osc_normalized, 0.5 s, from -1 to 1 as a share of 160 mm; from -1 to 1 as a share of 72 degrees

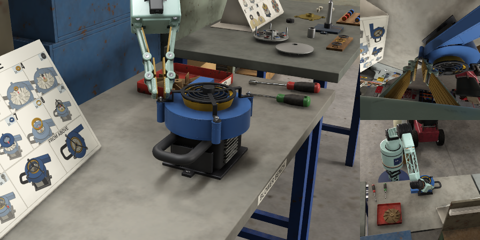R 831 -55 177, -6 69 -72, -100 -9 0, 15. Base. Camera 817 1106 603, -3 -92 -40, -100 3 0

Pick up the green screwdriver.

[-0.070, -0.042, 0.242, -0.192, -0.043, 0.063, 0.50, 0.000, 0.000, 0.000]
